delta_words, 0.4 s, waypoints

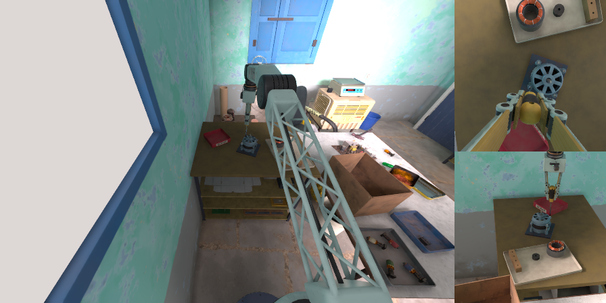R 151 612 1055, 0 100 0, -22 0 -98, 29. Base. Camera 837, 0 66 75, 100 0 0

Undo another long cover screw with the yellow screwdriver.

R down 6 cw 24 close 29 B500500500
